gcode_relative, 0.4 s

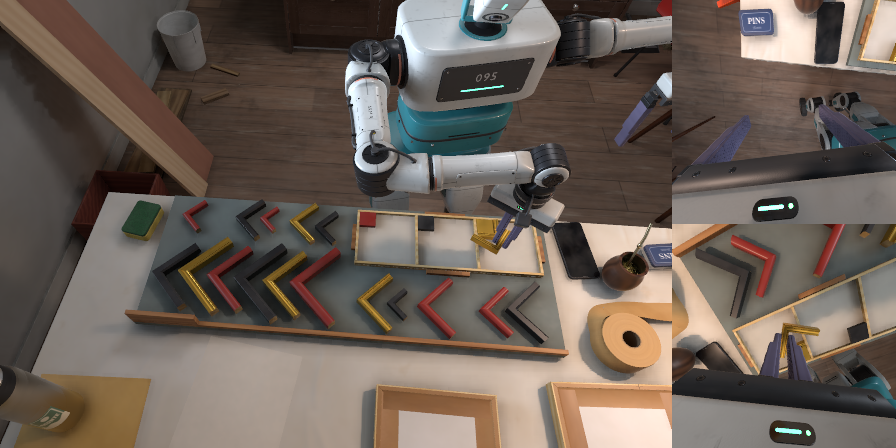R 437 -2 98, 1 -1 -100, -72 -70 0, 12. L 291 365 212, 0 0 -100, 0 -100 0, 128. Base. Camera 871 -448 975, -52 8 -85, 16 99 -1

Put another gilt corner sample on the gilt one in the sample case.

T1 G91 G1 X-37.1 Y34.4 Z-14.3 A0.0 B0.2 C27.1 S9.2
